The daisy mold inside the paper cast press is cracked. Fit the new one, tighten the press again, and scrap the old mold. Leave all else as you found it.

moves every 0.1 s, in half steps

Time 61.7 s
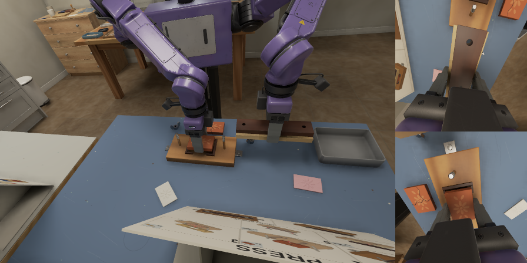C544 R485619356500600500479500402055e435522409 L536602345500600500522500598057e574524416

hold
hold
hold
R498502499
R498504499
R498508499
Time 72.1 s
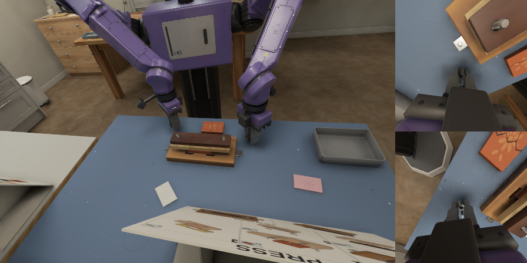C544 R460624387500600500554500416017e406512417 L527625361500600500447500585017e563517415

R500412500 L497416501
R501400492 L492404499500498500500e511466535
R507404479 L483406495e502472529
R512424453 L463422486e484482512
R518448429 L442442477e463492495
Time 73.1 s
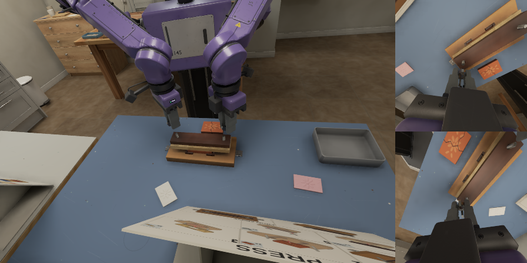C544 R466603363500600501554501416017e409514415 L506603353500600500446500584017e551513416

R507524468 L474524491
R504522486 L488522497
R502512495
hold
hold
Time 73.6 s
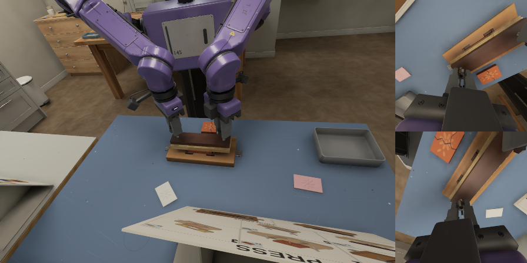C544 R467606360500600500554500416017e411516412 L503606352500600500446500584017e549515413

hold
R500504500 L500502500
R498506499 L500504500
R498510499 L500508500
R500512500 L500512500
R500512500 L499514502
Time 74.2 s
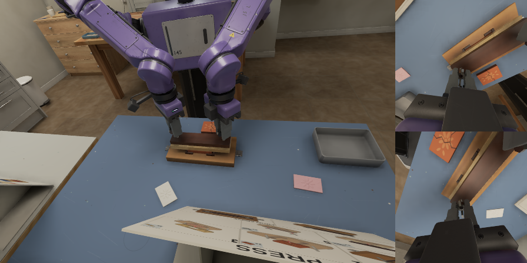C544 R467608360500600500554500416017e411517411 L503608352500600500446500584017e548516413

R500512500 L500512500
R500508500 L502508501
hold
hold
hold
R500504500 L500504500
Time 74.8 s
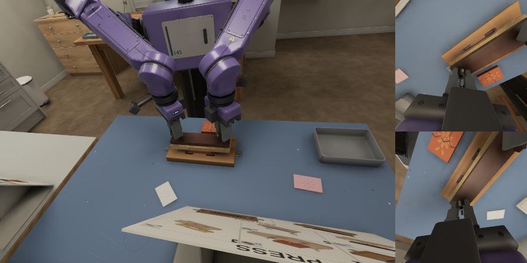C544 R467609360500600500554500416017e411518411 L504609352500600500446500584017e548516413

R500510500 L500510500
R500512500 L500512500
R500510500498508499500 L500508500500508500500
R500504500498544499500e513492506 L499504502500544500500
R500504500500584500500 L499504502500584500500
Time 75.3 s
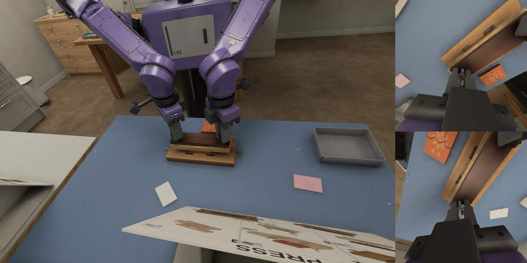C544 R467611360500600500542500409017e412518411 L503611352500600500459500591017e549518412

R500504500500614500500 L499504502501614498500
R500504500500618500529 L499504502500618500529
R500504500500586500500 L499504502500586500500
L500502500500544500500
R500498500500514500500
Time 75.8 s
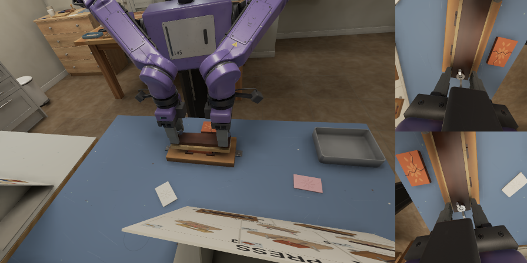C544 R467611360500600500479500402046e420513415 L504611352500600500521500598046e555523409

R497498503 L497498503
R483496514500496500500 L483496514500496500500e497496501
R470496528500490500500 L470496528500490500500
R467496540500486500500 L467496540500486500500
R475498546500486500500e467482520 L475496546500486500500
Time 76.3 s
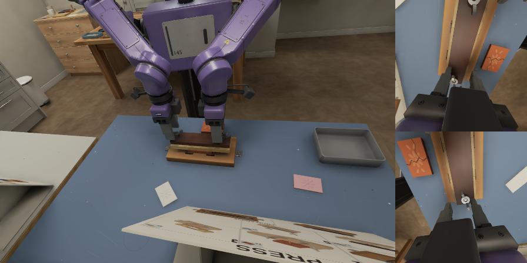C544 R462611365500600500484500401046e416510417 L499611357500600500516500599046e553521410

R493498545500486500500 L492498547500486500500
R512500542499486502500 L510500542500486500500
R528498532499486502500 L528500532500486500500
R542498518500486500500 L540498518500486500500
R550498505502486501500 L548498506502486501500
